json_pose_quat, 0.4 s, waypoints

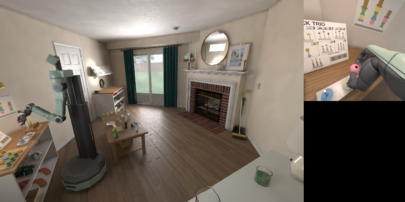R 235 -510 209, 32 -8 -95, -26 -97 0, 17, tips 23 31 129, 23 80 131, 8 54 76, -14 52 67. Base. Camera 1353 1292 853, -94 -16 -29, -15 99 -4
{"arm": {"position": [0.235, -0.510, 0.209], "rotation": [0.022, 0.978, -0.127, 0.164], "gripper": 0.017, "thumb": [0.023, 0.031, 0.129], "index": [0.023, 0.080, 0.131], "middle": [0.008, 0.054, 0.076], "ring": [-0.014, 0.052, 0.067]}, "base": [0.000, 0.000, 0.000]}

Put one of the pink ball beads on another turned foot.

{"arm": {"position": [0.234, -0.510, 0.115], "gripper": 0.002, "thumb": [0.023, 0.038, 0.126], "index": [0.024, 0.071, 0.127], "middle": [0.008, 0.053, 0.077]}}
